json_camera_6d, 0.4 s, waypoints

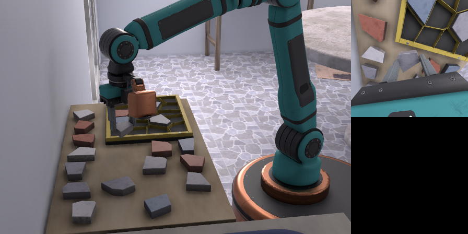R -147 19 1286, 1 91 41, 81 -25 54, 53. Camera 1423, -1 -91 -41
{"arm": {"position": [-0.147, 0.019, 1.286], "rotation": [-0.592, -0.326, 0.737, 0.806, -0.245, 0.539], "gripper": 0.053}}

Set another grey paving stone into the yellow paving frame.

{"arm": {"position": [-0.131, -0.028, 1.388], "rotation": [-0.927, -0.148, 0.345, 0.375, -0.386, 0.843], "gripper": 0.050}}
